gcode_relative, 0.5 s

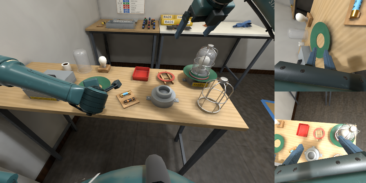R 608 -133 273, 50 17 -85, 34 -94 1, 110. L 467 245 64, 73 43 -54, -46 -27 -84, 22. Base. Head 7 42. Camera 112 11 406, 74 10 -67, 13 -99 0

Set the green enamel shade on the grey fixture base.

T2 G91 G1 X2.7 Y-0.2 Z-12.4
